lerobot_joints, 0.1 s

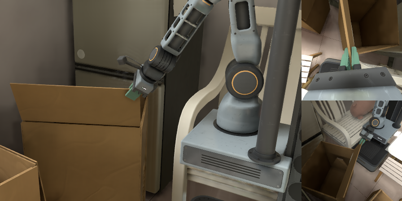R joints -18 3 146 69 -16 93, 424 66 768, 63 -7 -78, 38 -84 38, 5. Torso joints 310. Camera -185 1128 1211, 42 -84 -35, -89 -46 3
{"j1.pos": -17.7, "j2.pos": 3.4, "j3.pos": 145.7, "j4.pos": 69.3, "j5.pos": -15.9, "j6.pos": 93.4, "grip.pos": 5, "t1.pos": 310.2}

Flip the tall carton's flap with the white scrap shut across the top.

{"j1.pos": -7.4, "j2.pos": 2.2, "j3.pos": 143.2, "j4.pos": 72.4, "j5.pos": -2.0, "j6.pos": 86.4, "grip.pos": 6, "t1.pos": 310.2}
